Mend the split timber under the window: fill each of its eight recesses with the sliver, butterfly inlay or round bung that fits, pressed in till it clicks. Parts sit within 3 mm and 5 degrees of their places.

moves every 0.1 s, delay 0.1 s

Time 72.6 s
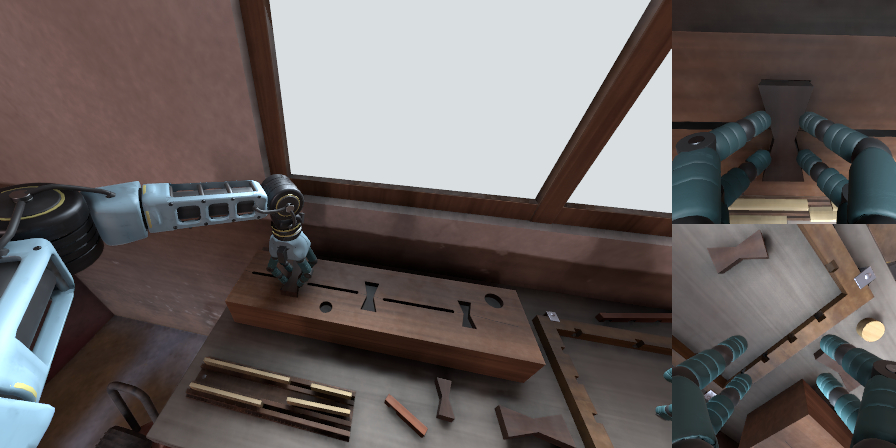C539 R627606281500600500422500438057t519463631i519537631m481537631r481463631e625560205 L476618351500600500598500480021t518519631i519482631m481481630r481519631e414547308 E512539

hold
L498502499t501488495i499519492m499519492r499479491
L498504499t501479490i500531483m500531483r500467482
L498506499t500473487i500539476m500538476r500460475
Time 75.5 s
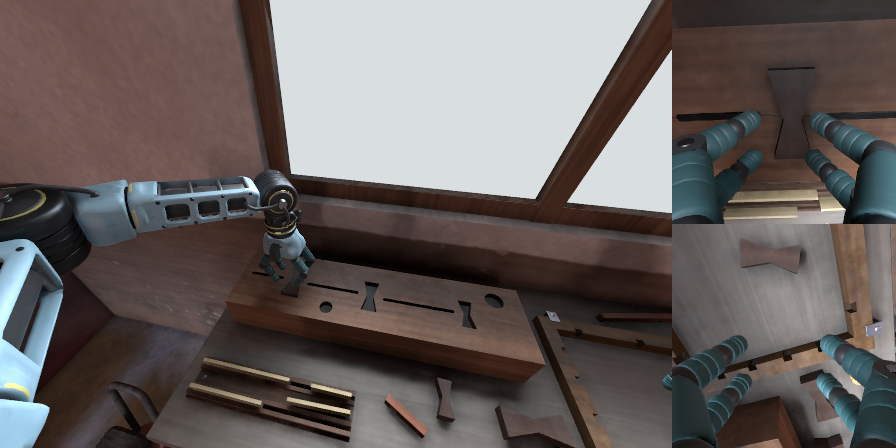C539 R634611279500600500454500411057t519463631i519537631m481537631r481463631e625561203 L472614348500600500596500472038t518527630i519473631m481473631r481527631e409546306 E512539

R512510495501476499500e499504498 L469493476500523500500t501500500
R512510495500476499500e499504498 L469493476499524500500e472499477
R512509495500476499500 L469494476499524500500
R512509495500476500500 L470494476499524500500
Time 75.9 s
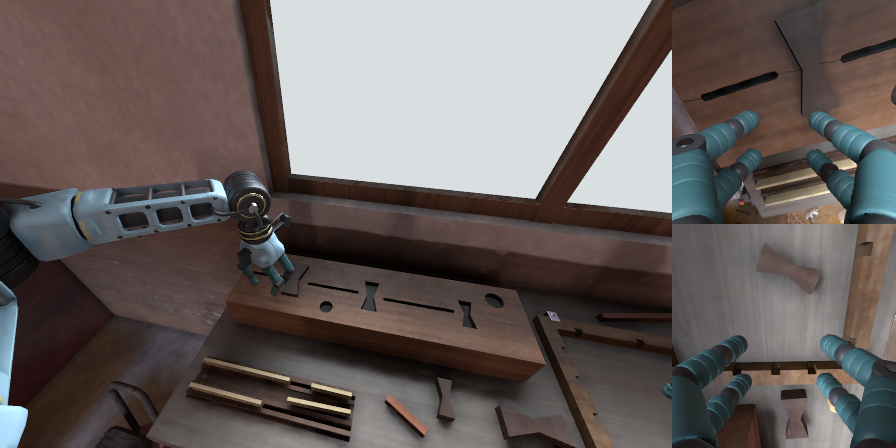C539 R638615277500600500481500402057t519463631i519537631m481537631r481463631e624562202 L462611341500600501585500447038t519527631i519473631m481473631r481528631e399546298 E512539

R512509494500476500500 L469495476500523500500
R512509494500476500500 L469494476500523501500
R512509495500476499500 L469494476500523501500
R512510495500476499500 L469495476499523501500
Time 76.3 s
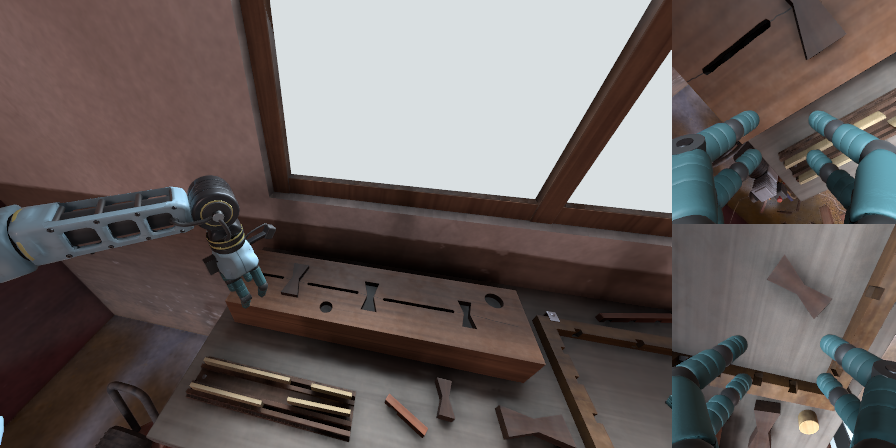C539 R643618276499600500510500401057t519463631i519537631m481537631r481463631e624562201 L452609333501600501567500426039t519527631i519472631m481473631r481528631e389548288 E512539

R512510495500476499500 L470495477499523500500
R512510495501476500500 L472495479499521500500
R512509495501476500500e500502501 L477495483500518500500
R512509494500476500500e500503501 L483497487500513501500
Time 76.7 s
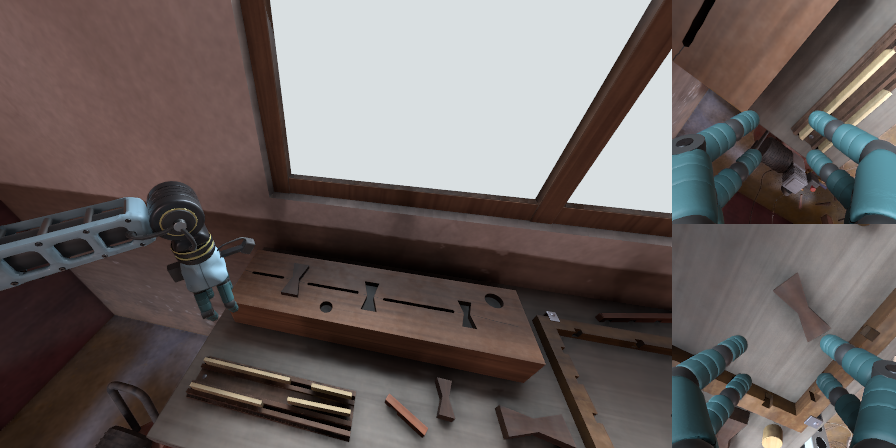C539 R647622274500600500538500408057t519463631i519537631m481537631r481463631e624562201 L442607325501600500545500410039t519527631i519472631m481473631r481528631e382551277 E512539

R512509494500476499500 L490498492
R512510495500476499500 L496499496499503501500
R512510495500476500500
R511509496500478500500
